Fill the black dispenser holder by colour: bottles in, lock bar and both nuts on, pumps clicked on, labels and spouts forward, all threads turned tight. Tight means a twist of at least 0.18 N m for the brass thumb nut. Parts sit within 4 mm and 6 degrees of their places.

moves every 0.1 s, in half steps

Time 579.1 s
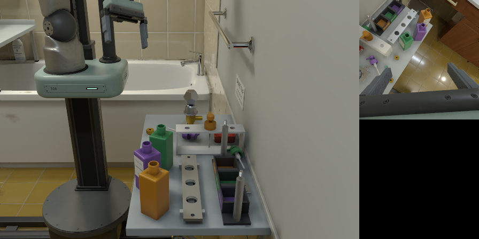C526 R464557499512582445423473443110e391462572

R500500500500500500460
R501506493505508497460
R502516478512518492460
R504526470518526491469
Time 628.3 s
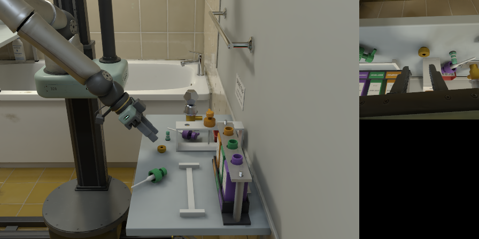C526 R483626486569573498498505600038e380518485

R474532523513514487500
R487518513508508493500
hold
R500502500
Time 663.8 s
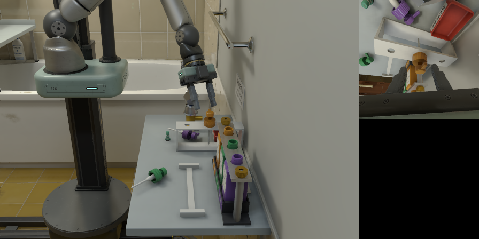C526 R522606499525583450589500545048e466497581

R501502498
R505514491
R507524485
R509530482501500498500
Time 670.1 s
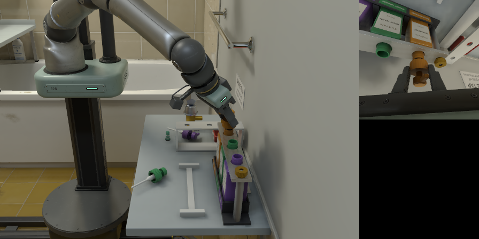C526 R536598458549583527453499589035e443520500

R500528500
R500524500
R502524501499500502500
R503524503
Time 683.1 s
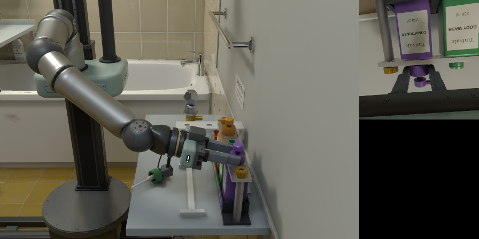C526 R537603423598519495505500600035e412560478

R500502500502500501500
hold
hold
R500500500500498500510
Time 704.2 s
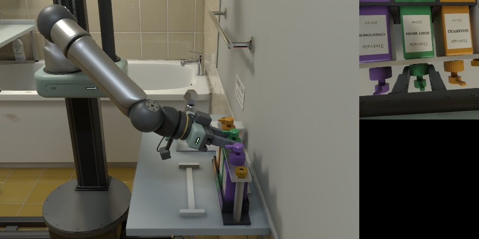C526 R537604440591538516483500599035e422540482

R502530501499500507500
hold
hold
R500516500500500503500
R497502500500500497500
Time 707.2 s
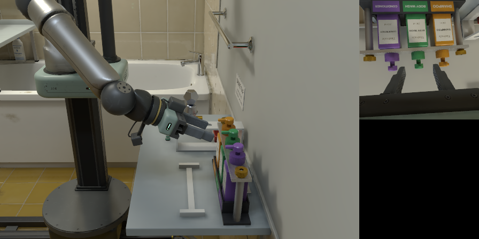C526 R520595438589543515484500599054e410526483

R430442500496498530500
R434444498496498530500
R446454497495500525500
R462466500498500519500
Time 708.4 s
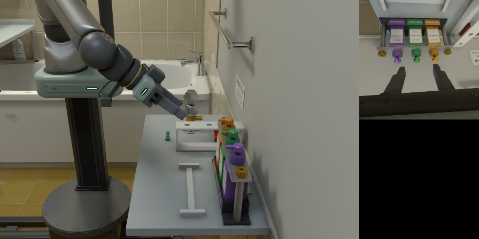C526 R504581438575564513484500599054e409504494

hold
hold
hold
hold
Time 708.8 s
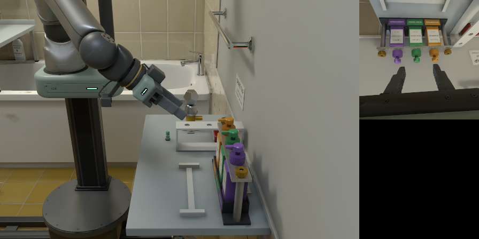C526 R504581438575564513484500599054e409504494

done
